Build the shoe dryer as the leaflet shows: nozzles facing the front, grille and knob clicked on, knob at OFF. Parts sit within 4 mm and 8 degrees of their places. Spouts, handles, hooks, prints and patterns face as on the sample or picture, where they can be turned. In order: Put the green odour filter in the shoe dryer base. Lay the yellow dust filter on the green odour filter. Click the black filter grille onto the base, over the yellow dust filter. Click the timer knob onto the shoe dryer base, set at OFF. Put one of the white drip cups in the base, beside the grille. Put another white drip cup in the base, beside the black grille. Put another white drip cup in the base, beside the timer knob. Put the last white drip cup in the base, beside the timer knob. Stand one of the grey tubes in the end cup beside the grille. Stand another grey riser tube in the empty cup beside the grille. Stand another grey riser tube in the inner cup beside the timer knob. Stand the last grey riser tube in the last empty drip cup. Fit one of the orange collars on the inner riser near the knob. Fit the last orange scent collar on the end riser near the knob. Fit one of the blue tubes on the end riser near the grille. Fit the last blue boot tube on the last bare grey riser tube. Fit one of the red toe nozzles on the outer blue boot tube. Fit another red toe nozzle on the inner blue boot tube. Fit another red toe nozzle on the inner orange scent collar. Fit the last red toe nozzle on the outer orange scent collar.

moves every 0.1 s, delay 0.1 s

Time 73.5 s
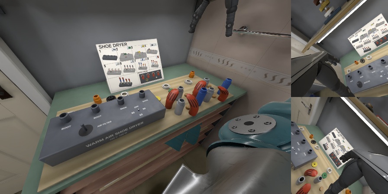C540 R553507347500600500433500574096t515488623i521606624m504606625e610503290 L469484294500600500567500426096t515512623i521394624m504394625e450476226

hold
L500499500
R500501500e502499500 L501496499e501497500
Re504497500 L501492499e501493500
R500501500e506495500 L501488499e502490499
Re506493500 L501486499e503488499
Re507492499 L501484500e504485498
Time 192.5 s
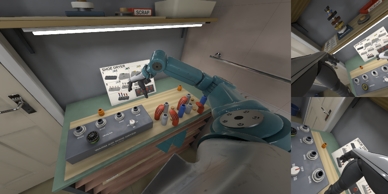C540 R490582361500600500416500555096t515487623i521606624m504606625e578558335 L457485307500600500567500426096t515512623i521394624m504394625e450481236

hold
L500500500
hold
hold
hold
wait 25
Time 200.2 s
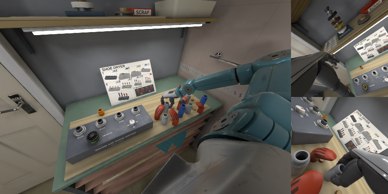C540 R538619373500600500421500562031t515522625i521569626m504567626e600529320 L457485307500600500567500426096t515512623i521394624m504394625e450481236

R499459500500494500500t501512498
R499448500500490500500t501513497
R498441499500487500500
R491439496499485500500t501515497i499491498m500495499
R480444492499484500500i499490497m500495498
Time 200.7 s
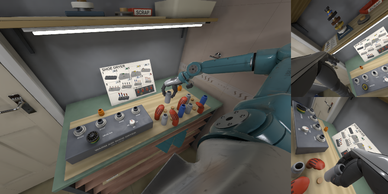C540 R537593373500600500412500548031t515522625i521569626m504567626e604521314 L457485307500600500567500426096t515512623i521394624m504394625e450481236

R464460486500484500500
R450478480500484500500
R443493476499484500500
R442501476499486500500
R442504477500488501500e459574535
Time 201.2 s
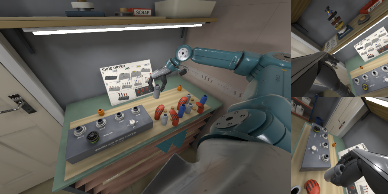C540 R511579361501600499401501517030t515522625i521568625m504566625e596540326 L457485307500600500567500426096t515512623i521394624m504394625e450481236

R440503477500490501500e447560531
R439502475500492500500
R439503474500494500500
R440504474500495501500
R441504475500497501500
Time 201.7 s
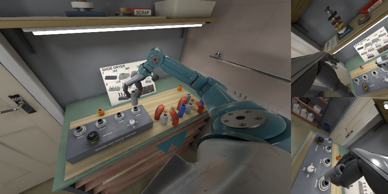C540 R478580348500600499400500504030t515522625i521568625m504566625e566563338 L457485307500600500567500426096t515512623i521394624m504394625e450481236

R441504475
R441504475500501500500
R441504475500503501500
R441504475500505501500
R441504476500506501500
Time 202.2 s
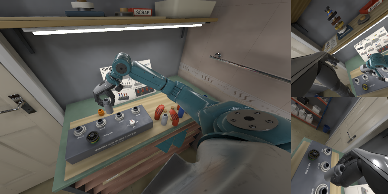C540 R450582336500600499400500506030t515522625i521568625m504566625e540567340 L457485307500600500567500426096t515512623i521394624m504394625e450481236

R443504476501507501500
R448504478501507501500
R454503481500507500500
R462503485500506500500
R469503488500505501500
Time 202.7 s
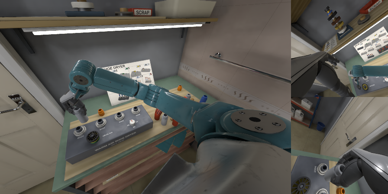C540 R421584324501600500402501518030t515522625i521568625m504566625e512565332 L457485307500600500567500426096t515512623i521394624m504394625e450481236

R478502492500504501500
R486501495
R493501497500501501500
hold
hold
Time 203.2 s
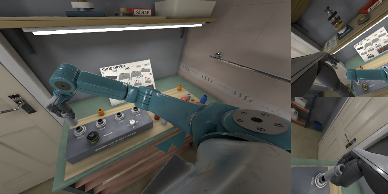C540 R412585321500600500403500523030t515522625i521568625m504566625e502564327 L457485307500600500567500426096t515512623i521394624m504394625e450481236

hold
R500507501499500499500t501519495i500489497m501495498
R500514501498500499500t502528492i500483495m501492497
R500518501498500499500t502532490i499480494m501490497
R500518501499500499500t503532489
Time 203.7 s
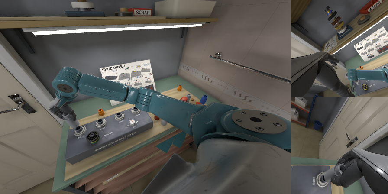C540 R413589321501600498403501523030t515523625i522568625m504566625e503565326 L457485307500600500567500426096t515512623i521394624m504394625e450481236

R500515500499500499500i499479493m500489496
R500510500i499479493
R500507500
R501507500
R501508500
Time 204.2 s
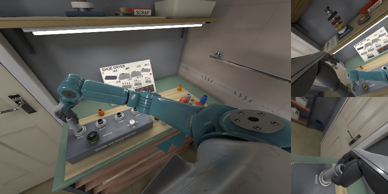C540 R413595321502600497403503523029t515523624i521568626m504567626e504569326 L457485307500600500567500426096t515512623i521394624m504394625e450481236

R500509500
R500511500
R500513500
R501515500
R501516500
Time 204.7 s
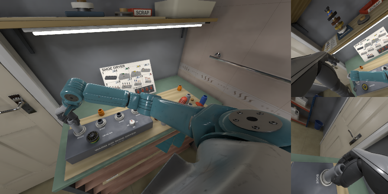C540 R412598321501600497403502523029t514523624i521568625m504566625e504571325 L457485307500600500567500426096t515512623i521394624m504394625e449481236

R501514500
R500511500
hold
hold
hold
R501504500t502517496i500490497m500495498
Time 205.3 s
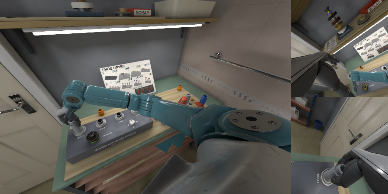C540 R412600321501600497403501523029t514523624i521568625m504566625e505572325 L457485307500600500567500426096t515512623i521394624m504394625e449481236

R501499500t500501500i500500501m500500501
R501498500t500499500i500501500m500501500
Rt500498500i500501500m500501500
Ri500501499m500502499
R500498500t500497500i500502500m500502500
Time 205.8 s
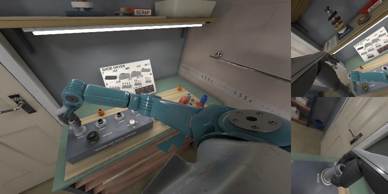C540 R413600321502600497403502523034t514521624i521571626m503568625e505571325 L457485307500600500567500426096t515512623i521394624m504394625e450481236

R500492500t500493500i500508500m500510500
R500485500t500489500i500514500m501515500e498489504
R500475500t501488500i500514500m501516500
R503465502
R512458505499497500500
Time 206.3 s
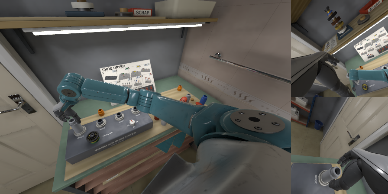C540 R413591321502600497403502523061t515509625i521585626m504584625e504567326 L457485307500600500567500426096t515512623i521394624m504394625e450481236

R524457511499495501500
R540472518497494502500
R552490524495494503500
R558504527493495505500
R559510527492496506500
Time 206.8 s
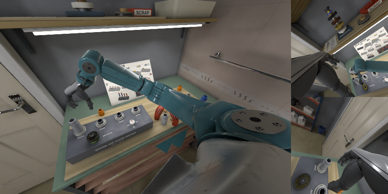C540 R432577330498600492401499514066t515506624i521587626m504587625e516564335 L457485307500600500567500426096t515512623i521394624m504394625e449481236

R559513526491496507500
R559514526491497509500
R559514527492498510500
R559513527493500511500
R559513526495501511500
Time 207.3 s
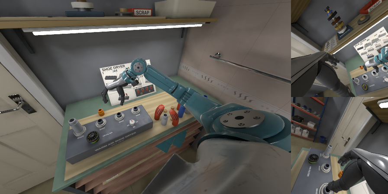C540 R466584345480595476402481510066t515506624i521587626m504587625e560574335 L457485307500600500567500426096t515512623i521394624m504394625e449481236

R559513525497502510500
R559512525500504508500
R558513525501505506500
R557513524503506504500
R557513524504508501500
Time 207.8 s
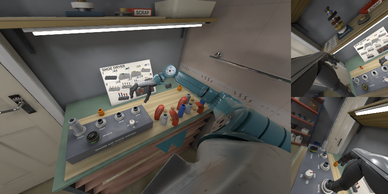C540 R494590357464591477407468516066t515506624i521587626m504587625e586572325 L457485307500600500567500426096t515512623i521394624m504394625e449481236

R557513523504509498500
R558513523505510495500
R557513524504512492500
R557513524503513489500
R556513524502514488500
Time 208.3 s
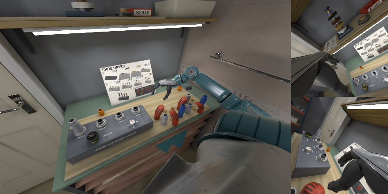C540 R525596371467594492409471531066t515506624i521587626m504587625e599572312 L457485307500600500567500426096t515512623i521394624m504394625e449481236

R556514524502515487500
R557514524501516486500
R557514524499517487500
R556514525498518488500
R555514524498519489500
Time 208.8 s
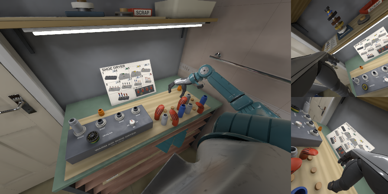C540 R555602384488599501417490555066t515506624i521587626m504587625e604570307 L457485307500600500567500426096t515512623i521394624m504394625e449481236

R551512522498518492500e503492501
R545512519498516494500e502493502
R537510516499513496500e501494503
R530508512500510497500e500497503
R522505509500508498500
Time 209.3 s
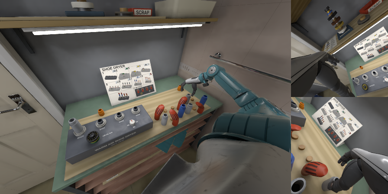C540 R581607395499600500436500577066t515506624i521587626m504587625e605566308 L457485307500600500567500426096t515512623i521394624m504394625e450481236

R515504506500506499500
hold
hold
R500501500
hold
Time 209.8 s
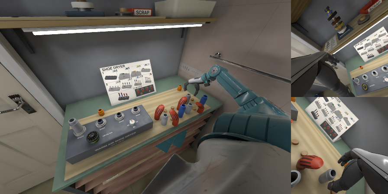C540 R585608397500600500440500580066t515506624i521587626m504587625e605566309 L457485307500600500567500426096t515512623i521394624m504394625e450481236

R500502500t500503500i500498500m500497500
R499509500t500505500i500496500m500495500
R499517500t500505500
R499523501t500505500i500496500m500495500
R499526501t500504500i500496500m500495500
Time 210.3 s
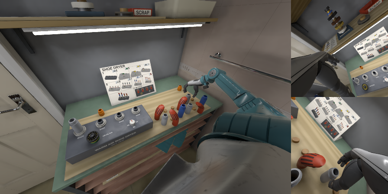C540 R585613397500600500440500580058t515511624i521583626m504583625e604567309 L457485307500600500567500426096t515512623i521394624m504394625e450481236

R500521500t500504500i500495500m500495500
R500513500t500504500i500495500m500495500
R500506500t500504500i500495500m500495500
R500503500t500504500i500494500m500495500
Rt500504500i500494500m500495500
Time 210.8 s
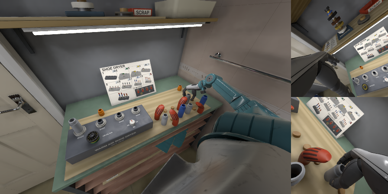C540 R584621397500600500440500580045t516516624i521576626m504575625e603570309 L457485307500600500567500426096t515512623i521394624m504394625e450481236

Rt500504500i500494500m500495500
Rt500504500i500494500m500495500
Rt499504500i500494500m500495500
Rt499505500i500496500m500495500
Rt500502500m500499500
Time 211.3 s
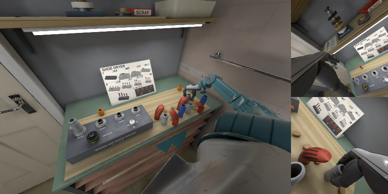C540 R584621397500600500440500580033t515520625i521569626m504568626e603570309 L457485307500600500567500426096t515512623i521394624m504394625e450481236

Rt501507499i500495499m500499499
Rt501512497i500492497m500497498
Rt501515497i500491497m500496498
Rt501514497
R500498500t501515497i499490498m500495499
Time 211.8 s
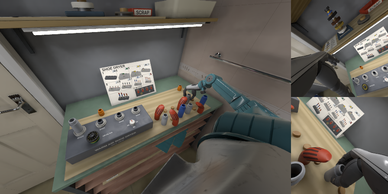C540 R584621397500600500440500580031t515522624i522568625m504568625e603570309 L457485307500600500567500426096t515512623i521394624m504394625e450481236

R500490500
R500480500
R500469499500497501500
R499458499500494501500
R497447499501490503500
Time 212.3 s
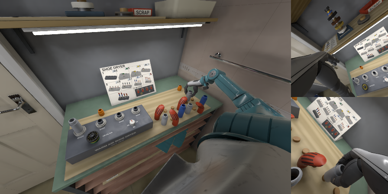C540 R584611397499600500438499578031t515522624i521567626m504567625e604568309 L457485307500600500567500426096t515512623i521394624m504394625e450481236

R492442497502486505500
R478448490502482508500e500486507
R462460482503480510500e500495503
R451477477504479512500e499507498
R445491475504479513500
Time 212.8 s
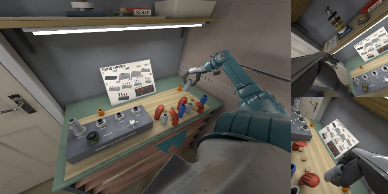C540 R569585390483599503416484552031t515522624i521567626m504567625e604562312 L457485307500600500567500426096t515512623i521394624m504394625e450481236

R442499475503480513500
R441501475502481514500
R441502474500482513500
R440502474499483511500t503515497e492506506
R439502475498484507500e492499510
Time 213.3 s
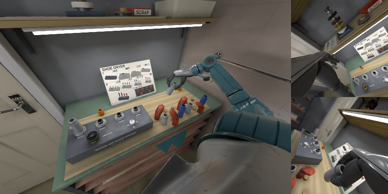C540 R540584378464593498409465523031t515522624i521567626m504567625e601569312 L457485307500600500567500426096t515512623i521394624m504394625e450481236

R439502475497486504500e491494515
R438501475497488501500e489488519
R439500475497490498500e487481523
R444500477498492496500
R451501480499494494500e477494523
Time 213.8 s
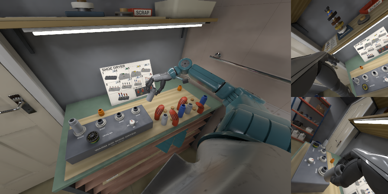C540 R508584364464592485407464503031t516521624i521567626m504567625e596563321 L457485307500600500567500426096t515512623i521394624m504394625e450481236

R451501480501495492500e466514521
R444501477502496490500t500515497e453521523
R438499474504497488500e443517524
R437498473506498488500
R437499473507499489500
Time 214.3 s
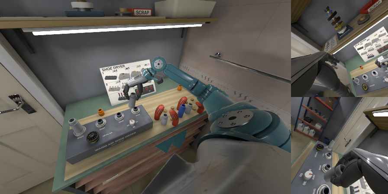C540 R479585351484598486402483494031t516521624i521567626m504567625e574568333 L457485307500600500567500426096t515512623i521394624m504394625e450481236

R438499473507501490500
R441499474507502492500
R447499476506502495500
R454500480504501497500
R463500484503501499500
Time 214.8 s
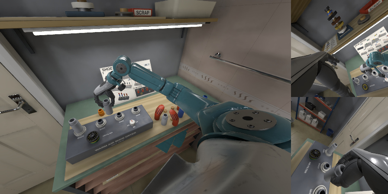C540 R446585337500600498400500495031t515521624i521567626m504567625e534568339 L457485307500600500567500426096t515512623i521394624m504394625e450481236

R472500487
R480500491501501500500
R488500495
R494500497
hold
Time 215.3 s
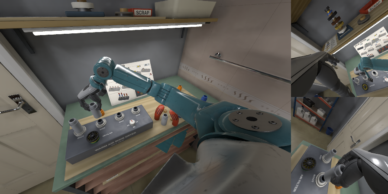C540 R437585333501600500400501496031t515521624i521567626m504567625e525567337 L457485307500600500567500426096t515512623i521394624m504394625e450481236

R500500500500500501500
hold
hold
R501506501t501518496i499488497m500494498
R500514501t502527492i499482494m500491497
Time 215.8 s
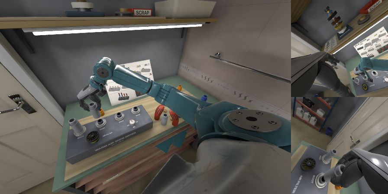C540 R437586333500600500400500496031t515522624i521567626m504567625e525568337 L457485307500600500567500426096t515512623i521394624m504394625e449481236

R500518501t503531490i499479493m500490496
R500519500t503532490i499479493m501489496
R500515500t503531490
R500511500
R500507500
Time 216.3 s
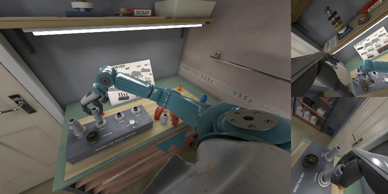C540 R436594333500600500400500496029t515522624i521567626m504566625e527572335 L457485307500600500567500426096t515512623i521394624m504394625e449481236

R500507500
R500508500
R500509500
R501510500
R501513500
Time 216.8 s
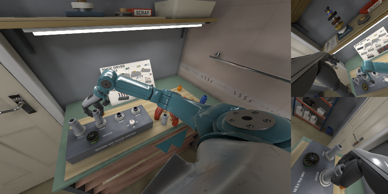C540 R436597333499600500400499496029t515522624i521567626m504566625e528574335 L457485307500600500567500426096t515512623i521394624m504394625e449481236

R501515500
R501516500
R501515500
R501512500
hold
